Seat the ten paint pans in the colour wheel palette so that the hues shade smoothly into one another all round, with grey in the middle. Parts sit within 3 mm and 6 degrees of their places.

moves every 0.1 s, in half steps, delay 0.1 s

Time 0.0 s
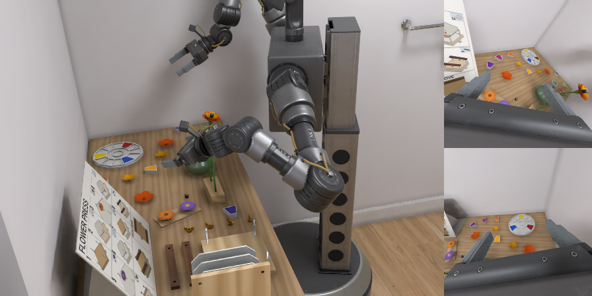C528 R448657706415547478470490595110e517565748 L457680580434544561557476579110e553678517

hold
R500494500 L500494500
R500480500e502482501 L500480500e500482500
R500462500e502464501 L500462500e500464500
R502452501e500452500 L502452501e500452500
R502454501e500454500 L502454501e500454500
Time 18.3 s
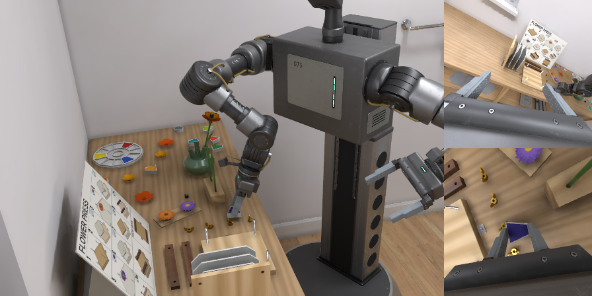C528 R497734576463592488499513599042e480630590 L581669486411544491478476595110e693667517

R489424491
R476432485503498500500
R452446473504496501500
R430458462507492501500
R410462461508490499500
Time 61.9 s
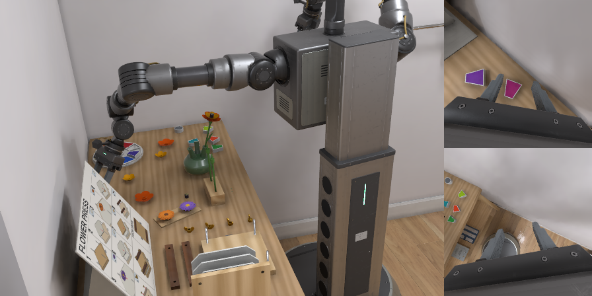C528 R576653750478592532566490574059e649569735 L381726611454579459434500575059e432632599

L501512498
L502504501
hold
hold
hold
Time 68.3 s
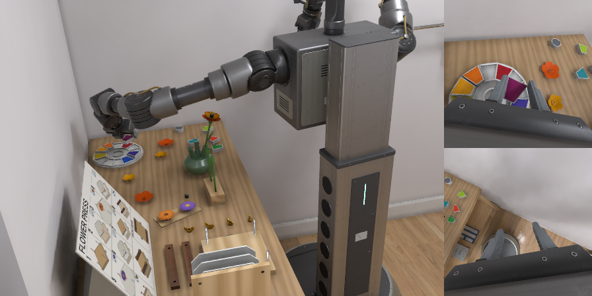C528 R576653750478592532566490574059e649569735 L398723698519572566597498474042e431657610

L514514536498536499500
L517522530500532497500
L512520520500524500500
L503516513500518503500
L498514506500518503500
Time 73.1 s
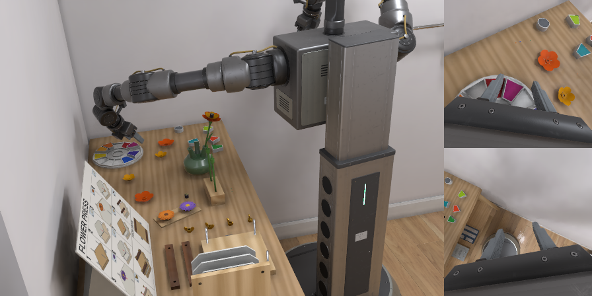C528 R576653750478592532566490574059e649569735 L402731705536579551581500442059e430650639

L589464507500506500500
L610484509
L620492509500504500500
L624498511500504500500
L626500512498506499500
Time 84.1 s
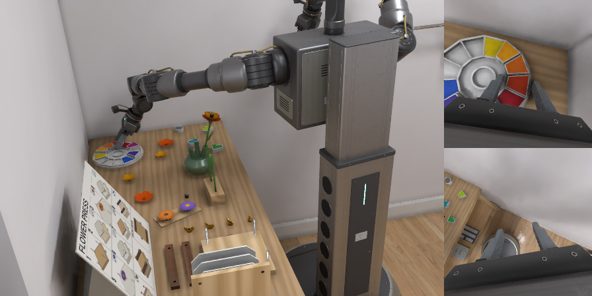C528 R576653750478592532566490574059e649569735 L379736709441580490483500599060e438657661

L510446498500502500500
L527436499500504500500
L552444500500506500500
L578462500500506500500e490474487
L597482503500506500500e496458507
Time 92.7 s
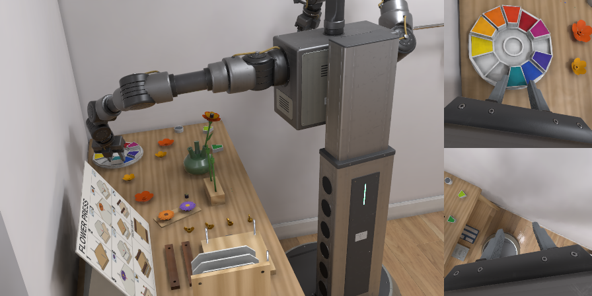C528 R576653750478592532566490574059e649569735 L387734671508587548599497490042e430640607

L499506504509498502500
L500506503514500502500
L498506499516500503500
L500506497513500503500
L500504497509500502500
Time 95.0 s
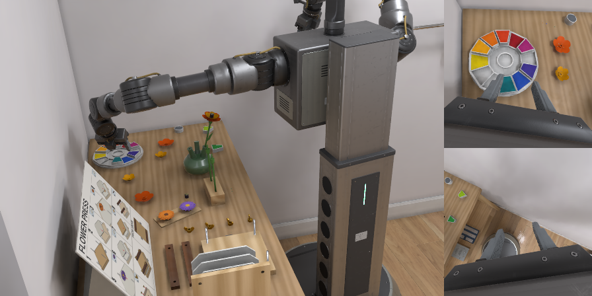C528 R576653750478592532566490574059e649569735 L393724676508581558599500485059e432640598

L590492570501514498500
L593498573501512498500
L594498574502512501500
L594498574503512500500
L594500574501514498500
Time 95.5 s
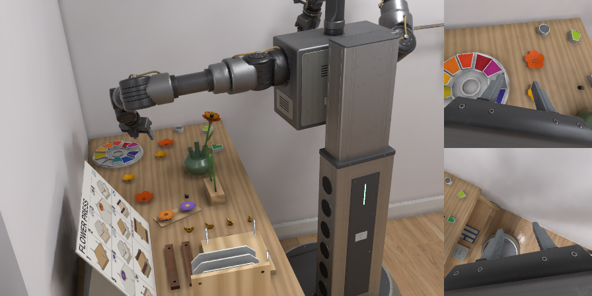C528 R576653750478592532566490574059e649569735 L415722694515580558597501475059e431639601

L593500573501514498500
L593500573501512498500
L594500571501512498500e489496566
L596498573500512500500
L594496574502514501500
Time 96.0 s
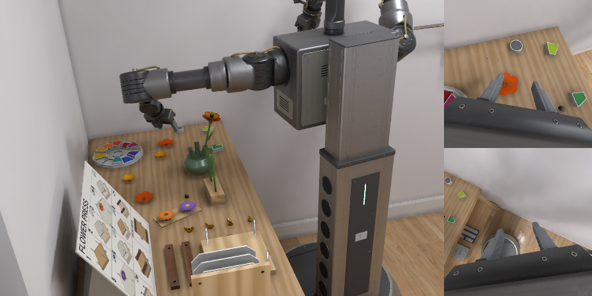C528 R576653750478592532566490574059e649569735 L438722711522580556594500465059e429639614

L596500573503514500500
L593502573501512498500
L593504573501512498500e507502592
L590514570500512500500e513506600
L585526566502512501500e517514592
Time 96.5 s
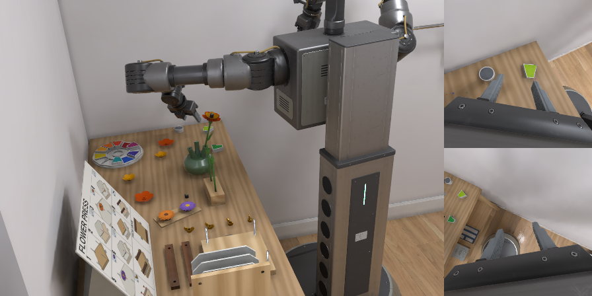C528 R576653750478592532566490574059e649569735 L461723730528579554589500455059e429640635

L570538554501512498500e518524578
L550544537501512498500e517524561
L526532519e512520536
L510522506
L503510500
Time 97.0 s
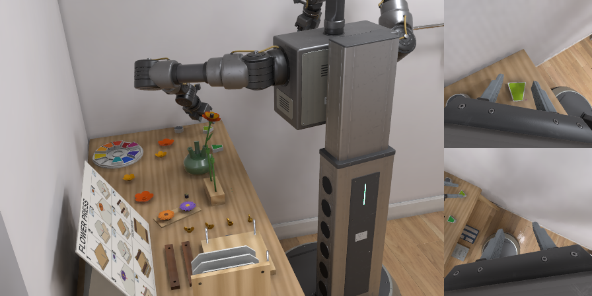C528 R576653750478592532566490574059e649569735 L474731740533579552585500447059e432644652

L501504498
L500500500500502500500
hold
hold
hold
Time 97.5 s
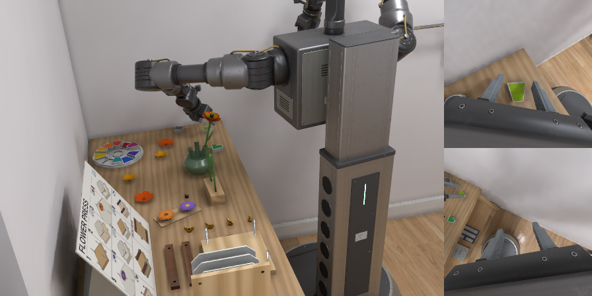C528 R576653750478592532566490574059e649569735 L474732740533579552585500447059e433645653

L500506500
L500514500
L500522500
L497524500
L498522499
L500516500
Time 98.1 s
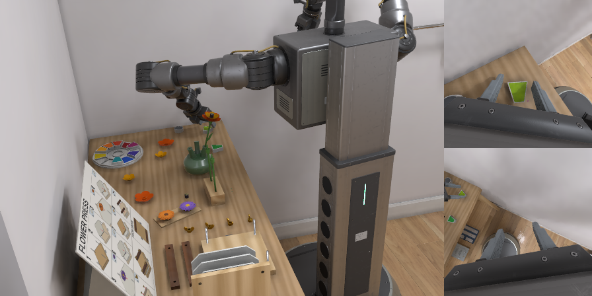C528 R576653750478592532566490574059e649569735 L474736740533579552585500447059e433647654

hold
hold
hold
L500500500500500500474
hold
hold
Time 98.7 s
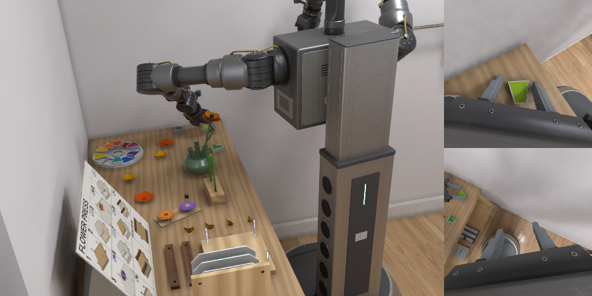C528 R576653750478592532566490574059e649569735 L474738740533579552585500447059e433648654

hold
hold
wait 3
L501484498
L500468500500498500500
L494444500500488500500
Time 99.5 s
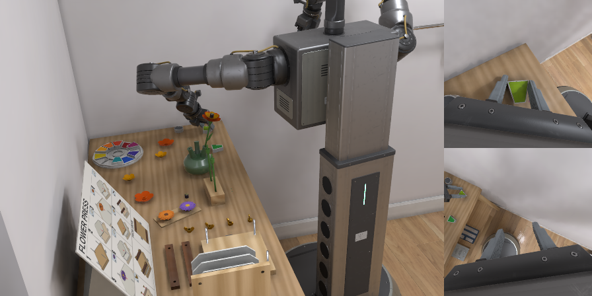C528 R576653750478592532566490574059e649569735 L474737740533579552585500447042e433648654

L486432501500476500500
L469434497502466501500
L451450496503462500500
L434472494503458500500e491486467
L424490491501458498500e491490467
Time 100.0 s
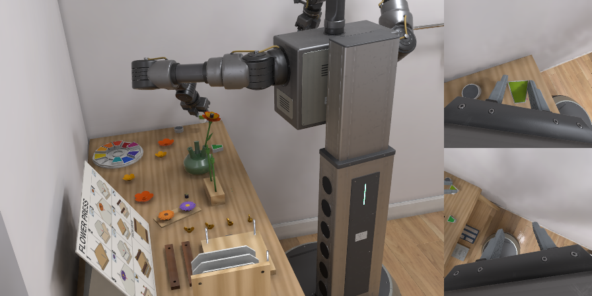C528 R576653750478592532566490574059e649569735 L470724740523579557593500462042e431642647

L418498489502458501500
L418500486502458501500
L420500483502458501500
L420500480502456501500
L421500478502458501500
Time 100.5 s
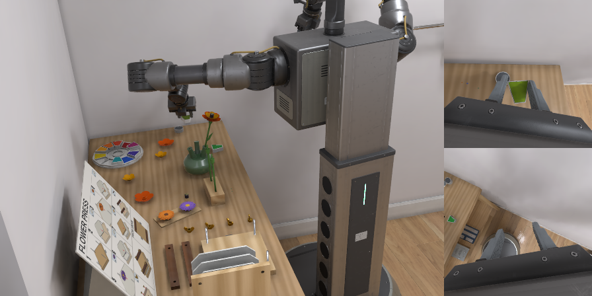C528 R576653750478592532566490574059e649569735 L451722737502578563600500497042e429641639

L423500477502458501500
L423500474502458501500
L424498473502458501500e497492487
L424498470502456501500
L425498468502458501500
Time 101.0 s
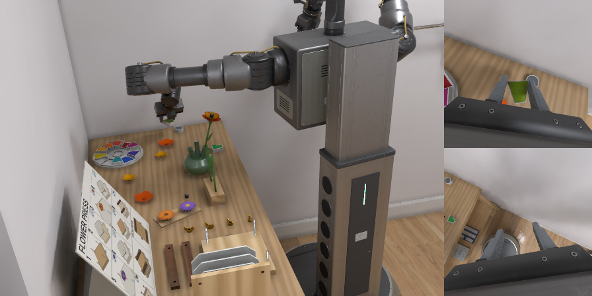C528 R576653750478592532566490574059e649569735 L430722731477577560593501536042e429641634

L426500464500458503500
L427500462500458503500
L428500461500456503500
L430498459502456501500
L431498458502458501500
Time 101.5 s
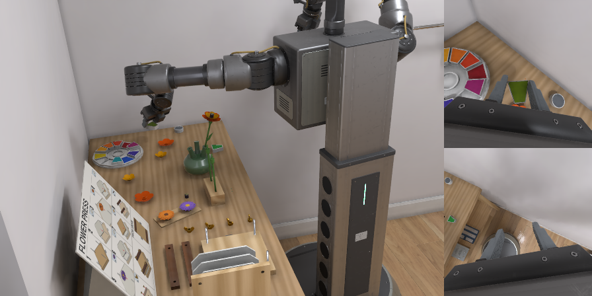C528 R576653750478592532566490574059e649569735 L412722722456576548575501567042e428641632

L432498453500458503500
L435500450499458502500
L437500450499458502500e501496514
L437500450500458503500e503492518
L439498446500456503500e500496516
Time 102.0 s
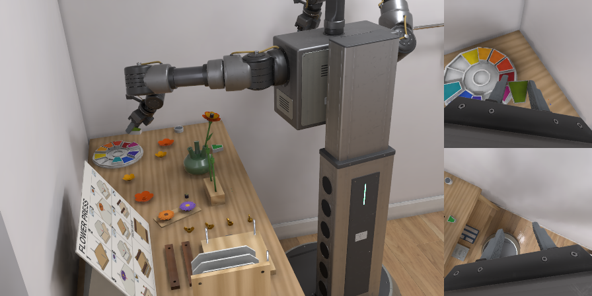C528 R576653750478592532566490574059e649569735 L395722710441575530547501588042e428641633

L440498444499456502500
L442500441499458502500
L444500442497458503500
L446498439497458503500
L448498438499456502500
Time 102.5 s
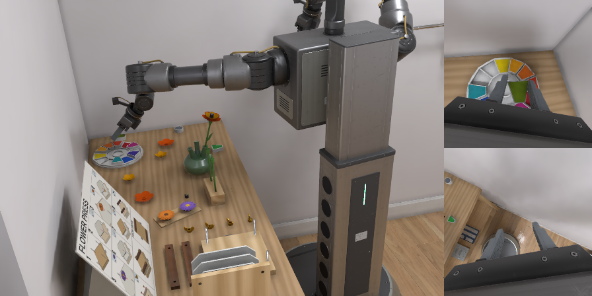C528 R576653750478592532566490574059e649569735 L380722697433574507512502599042e429641637

L451502438500458503500
L453510437500458503500
L456520440499458502500
L466530450499458502500
L478534464499464502500
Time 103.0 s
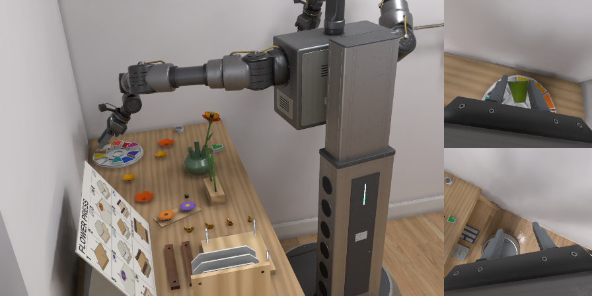C528 R576653750478592532566490574059e649569735 L368724681434573482476502597042e430644642

L491530479499476502500
L498520490499486502500
hold
hold
L500500500
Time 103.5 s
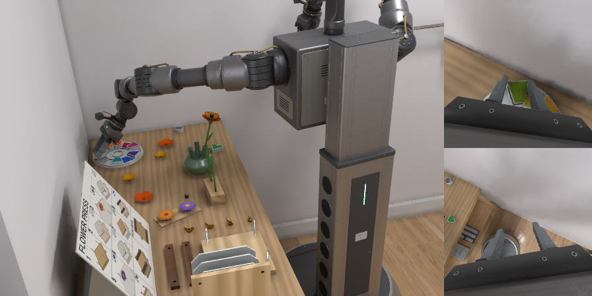C528 R576653750478592532566490574059e649569735 L365730676438572469458503591042e433649651

hold
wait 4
L502504501499500502500
L502512504497500503500
L502516504
L502516501
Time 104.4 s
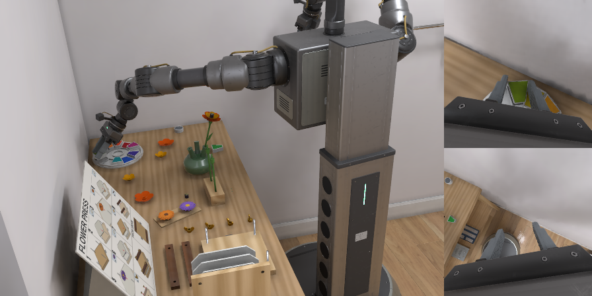C528 R576653750478592532566490574059e649569735 L365731676437571469458503591042e433650652

L501512498
L503508500
L503504503
L505504504503500497500
L503506503506500492500
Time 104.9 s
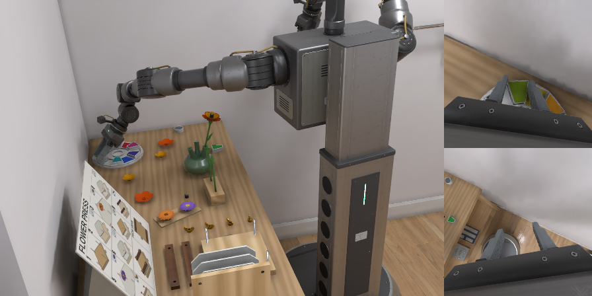C528 R576653750478592532566490574059e649569735 L366734677437571468458503591042e434652653

L502508501509500489500
L500508500510500488500
L498506499509502489500
L498504499
L500502500503500497500
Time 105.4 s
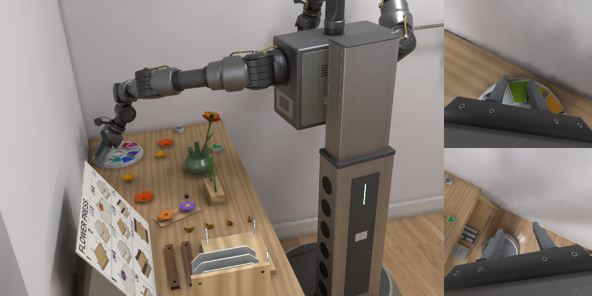C528 R576653750478592532566490574059e649569735 L366736677442577473458501591042e433651650

hold
L500502500500500500500
hold
L500500500500500500517
hold
hold
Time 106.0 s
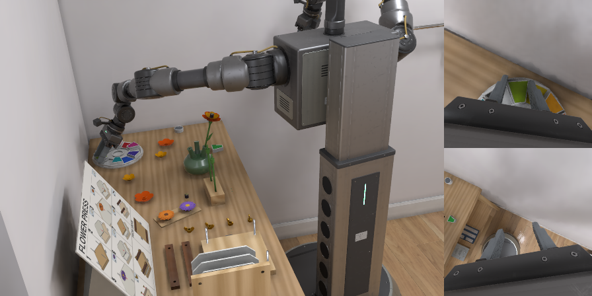C528 R576653750478592532566490574059e649569735 L366736677444579475459500591042e432651649

hold
hold
hold
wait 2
L498486499
L500470500500498500500
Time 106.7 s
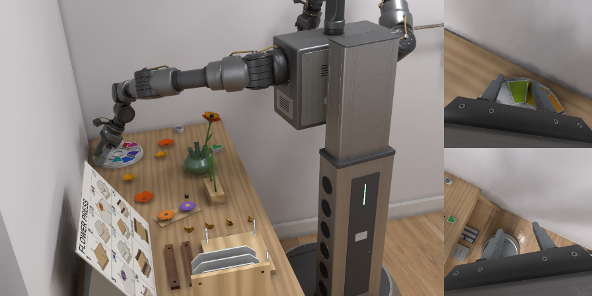C528 R576653750478592532566490574059e649569735 L366736677444579474459500591059e432651649

L513448500503490497500
L533436501505480491500
L564442504509472486500e496458507
L592460509510466485500e500454513
L613482511510464485500e502446520
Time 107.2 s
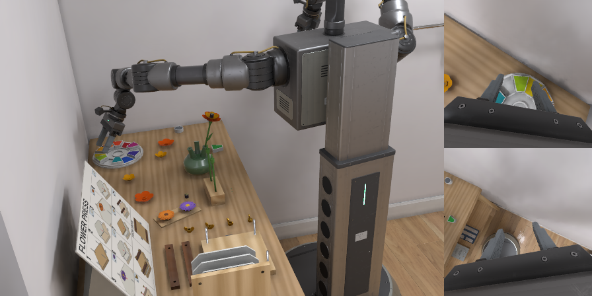C528 R576653750478592532566490574059e649569735 L374724678452583471447499585059e431644648

Re497496500 L627494513510462485500e506440524
L633502510510462485500e507446519
L633502510510462485500e505454512
L632502511513462485500e503466505
L630500513514462486500e503466503
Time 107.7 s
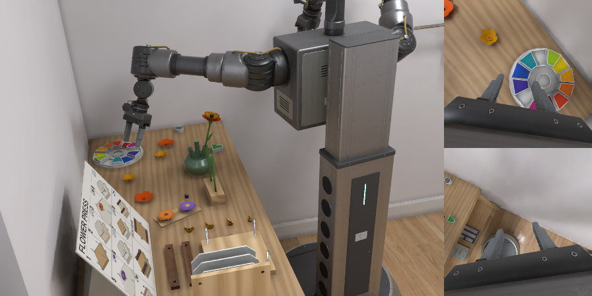C528 R576653750478592532566490574059e649569735 L404723681471590468424499565059e432632652

L632502514514462486500e503470503
L631502516515464489500e505472507
L632502514515464489500e503480503
L632502514516464490500e500492497
L631502516518462491500e500502500
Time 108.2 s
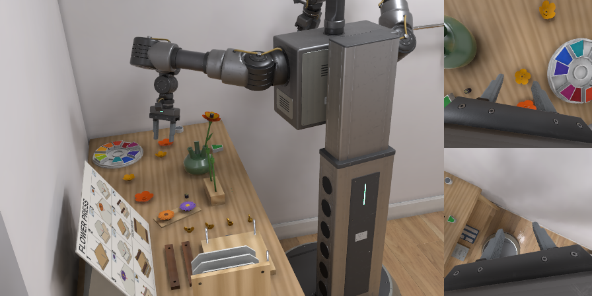C528 R576653750478592532566490574059e649569735 L436723684488596474408499539059e433625653

L629502517518462491500e502506507
L629504517518464494500e504508517
L628506519518464494500e510508529
L625516516517464496500
L618528518518464497500
